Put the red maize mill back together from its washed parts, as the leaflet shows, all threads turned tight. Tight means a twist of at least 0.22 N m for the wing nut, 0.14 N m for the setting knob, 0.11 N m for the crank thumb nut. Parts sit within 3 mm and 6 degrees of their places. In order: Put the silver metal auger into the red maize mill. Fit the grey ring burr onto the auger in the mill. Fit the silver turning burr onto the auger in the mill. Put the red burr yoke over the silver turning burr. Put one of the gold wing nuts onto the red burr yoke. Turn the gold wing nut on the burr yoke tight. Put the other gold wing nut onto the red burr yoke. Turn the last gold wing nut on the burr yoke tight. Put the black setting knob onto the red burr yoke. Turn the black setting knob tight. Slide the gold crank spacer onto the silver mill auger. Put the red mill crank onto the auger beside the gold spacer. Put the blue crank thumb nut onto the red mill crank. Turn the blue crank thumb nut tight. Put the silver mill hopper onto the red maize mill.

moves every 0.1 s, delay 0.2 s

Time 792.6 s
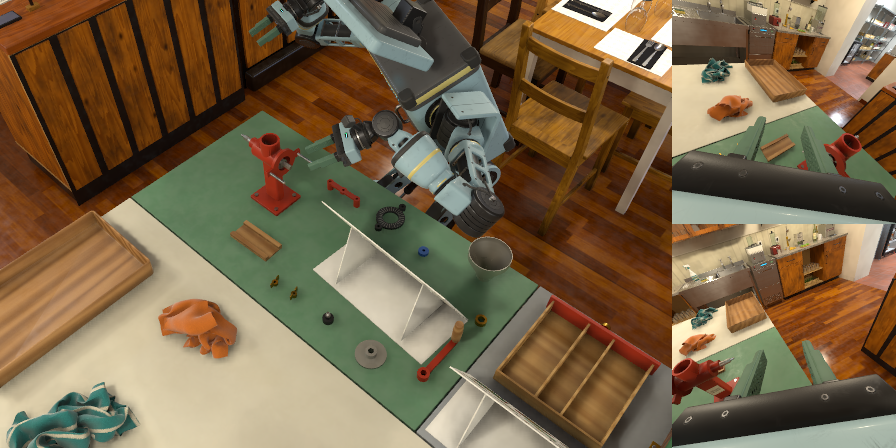C550 R441787674420540455451500587050e483826743 L487787539410540486484499599050e594793500

B479539500
B479538499
B479538499
B480537499
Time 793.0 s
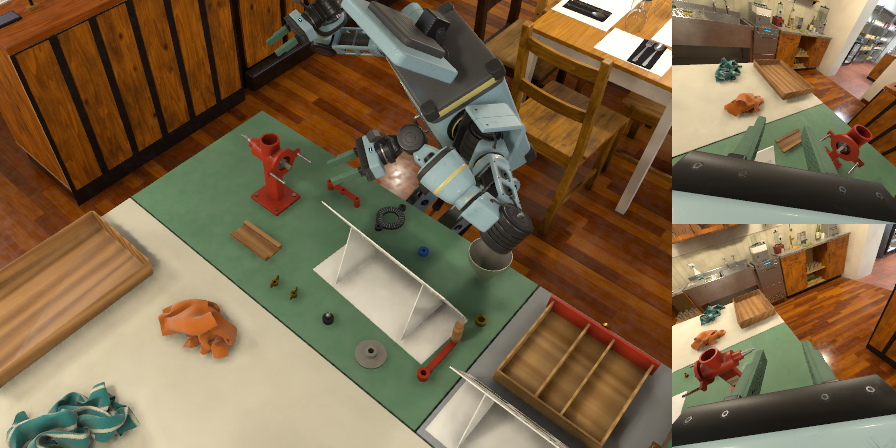C550 R455787661420540456451500587050e498826730 L502787526410540486484499599050e609793487

B481535500
B482534500
B482533500
B483531499
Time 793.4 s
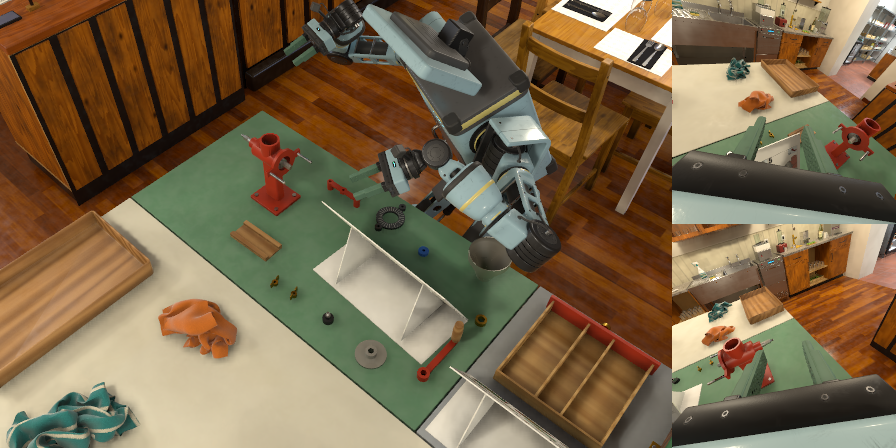C550 R469787649420540456451500587050e511826718 L516787514410540486484499599050e622793474

B484528499
B486526500
B487524500
B488522500
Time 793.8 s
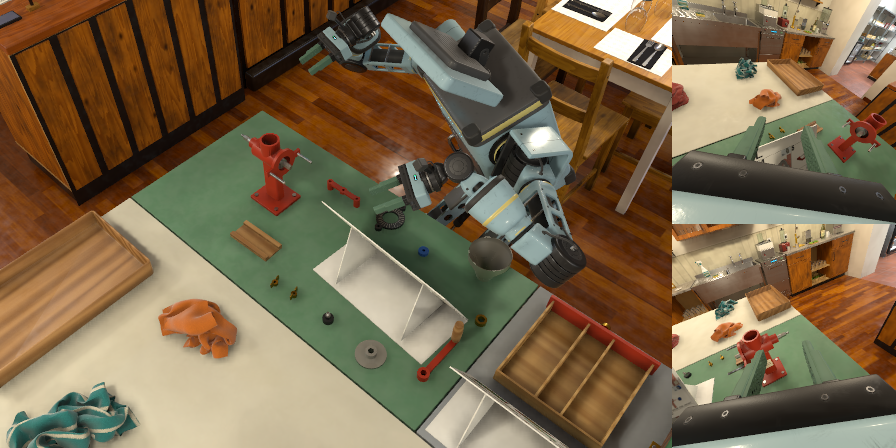C550 R481787639420540456452500588050e522826709 L527787504410540486484499599050e632793465

B489519499
B491516499
B493513500
B495510500
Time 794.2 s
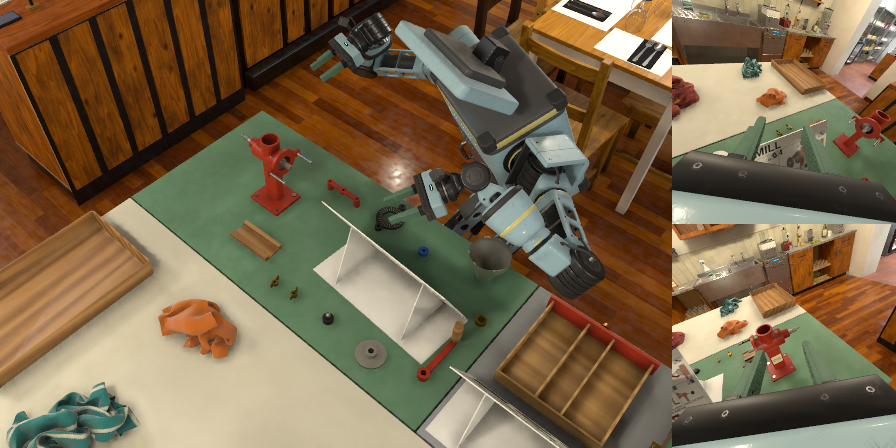C550 R488787632420540456452500588050e530826702 L534787497410540486485499599050e639793458

B496507500
B498504500
hold
hold
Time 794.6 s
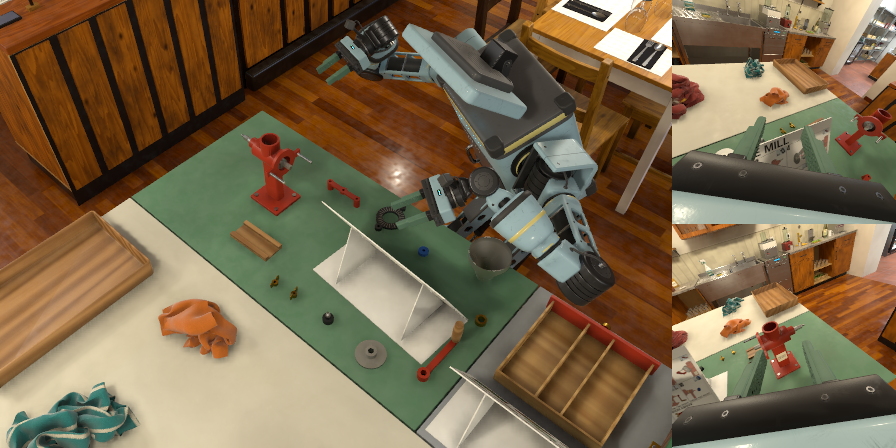C550 R492787629420540456452500588050e532826700 L538787494410540486485499599050e642793455

R500508485505491499540
R502517468510482499540
R505525459511479498540
R510532457510479498533
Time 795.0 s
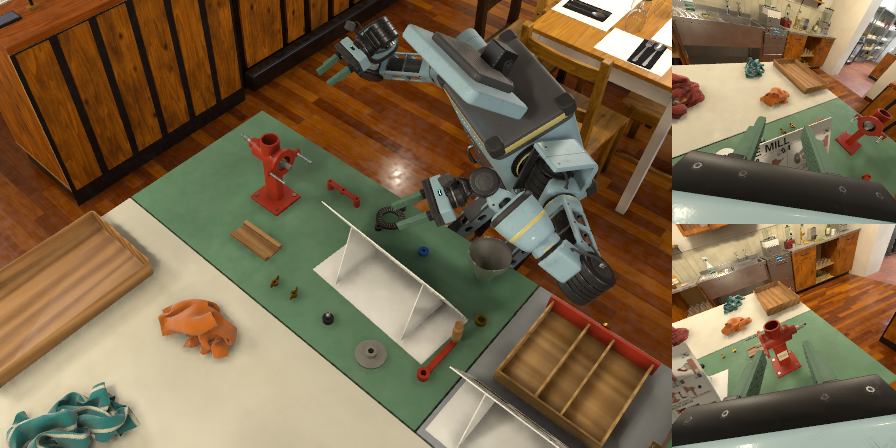C550 R492789624425544451444496583065e531826697 L537787494410540486485499599050e642793455

R516539459510478497500
R522544462510479496500
R525547465509480496500
R527548466508480496500
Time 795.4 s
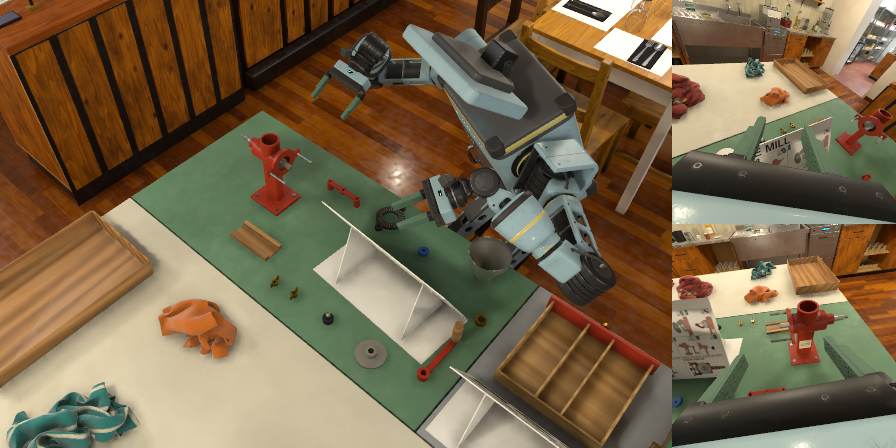C550 R497805606445555437420487559106e530832691 L537787494410540486484499599050e642793455

R528548468507481495500
R529547470507483495500
R530547471506484495500
R532547471505484495500
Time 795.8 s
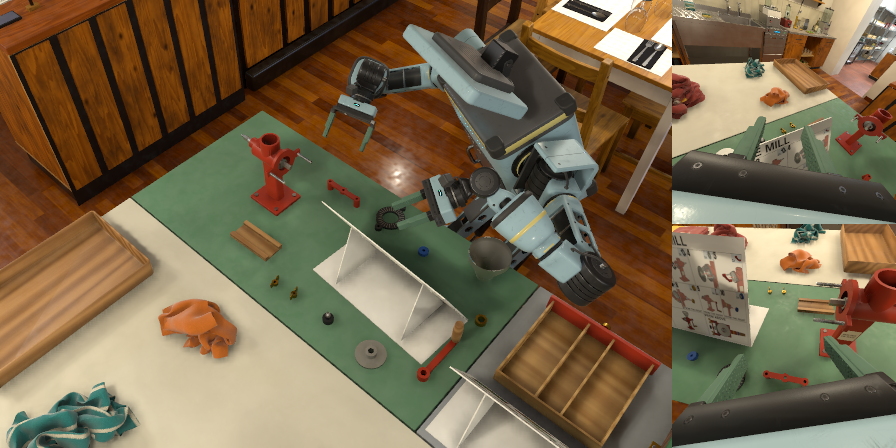C550 R509826591469566432406488531106e533841685 L537787494410540486484499599050e642793455

R534546471505485495500
R537543472505487495500
R542537475504489495500
R546532478503490496500
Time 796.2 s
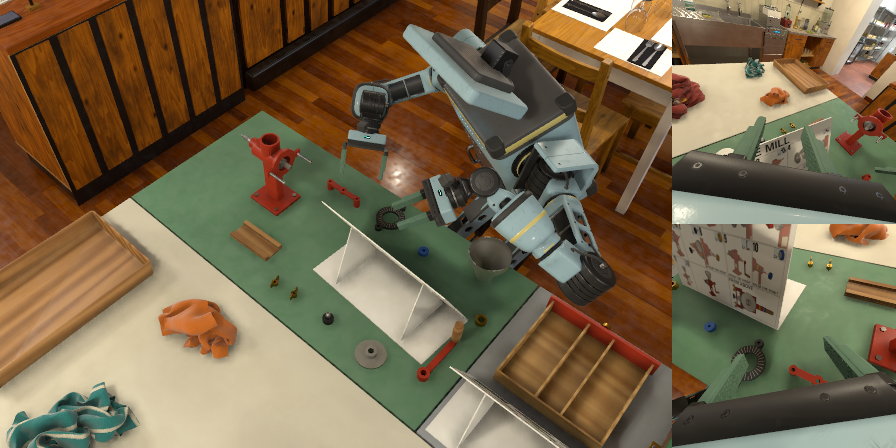C550 R524847578490573433401493508106e536850678 L537787494410540486484499599050e642793455

R542530483502491497500
R533530488501493497500
R518530494501496498500
R506528498
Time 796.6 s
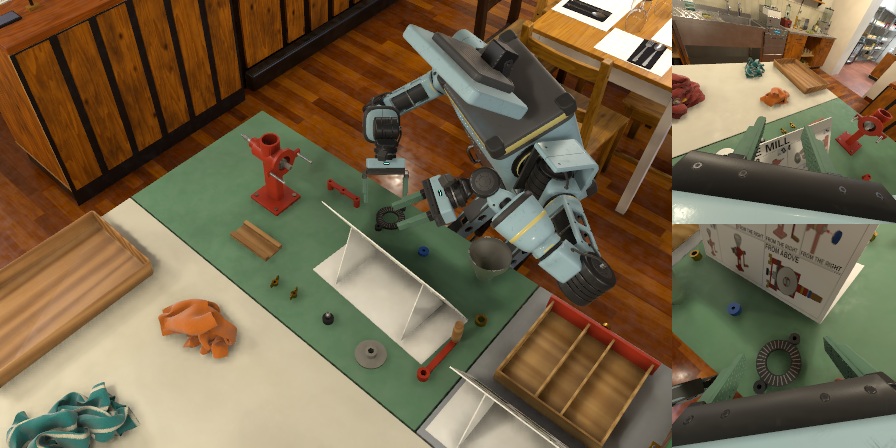C550 R542861569504576435400499493106e541858672 L538787494410540486484499599050e642793455

R501517500
R500505500
hold
hold
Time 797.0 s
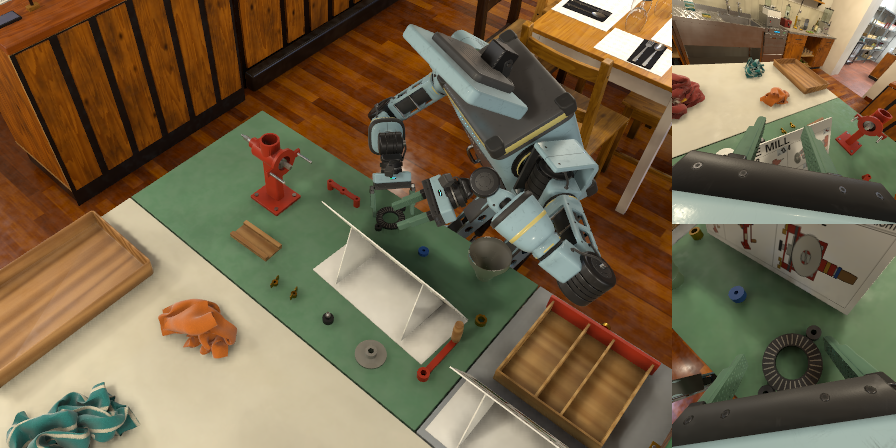C550 R546871568506577436400500490106e544860673 L537787494410540486485499599050e642793455

R497504503
R494508505500499500500
R496512504
R498514502
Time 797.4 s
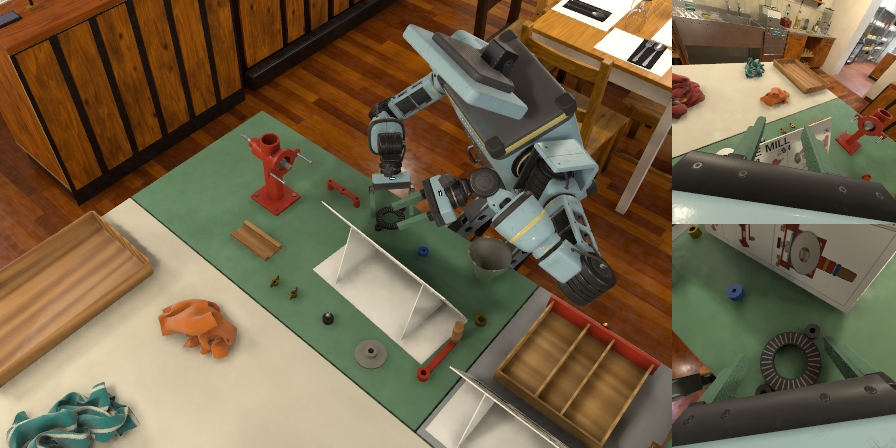C550 R545872569507577436401500490106e545860675 L538787494410540486485499599050e642793455

R500510500
hold
hold
R500502499500500500460
